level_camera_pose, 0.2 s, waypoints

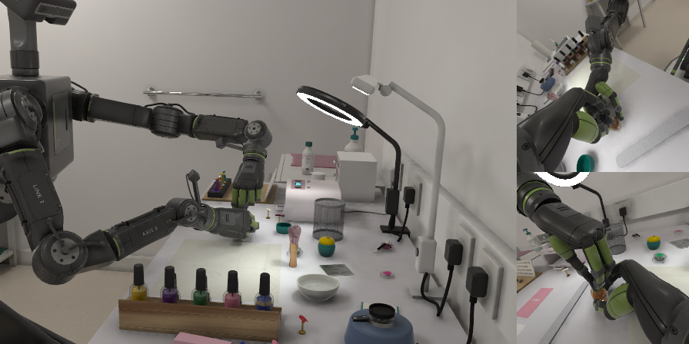R -34 435 1327, 15 57 80, 99 -14 -8, 23, tips 14 28 124, 22 67 125, 6 65 125, -10 43 56, -22 42 51. L -31 396 1335, 0 100 0, 22 0 98, 8, tips 12 -36 124, 25 -62 126, 6 -55 124, -10 -43 56, -22 -42 51. Base. Camera 455, 1 21 98, 100 -3 0
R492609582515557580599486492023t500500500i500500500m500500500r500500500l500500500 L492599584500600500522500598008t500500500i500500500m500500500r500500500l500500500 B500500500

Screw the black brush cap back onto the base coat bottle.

R492609582515558580599486492009t501529489i499481493m500488495l501499501 L492599584500600501521499598017t500506500i499494499m500492500r500500501l501500501
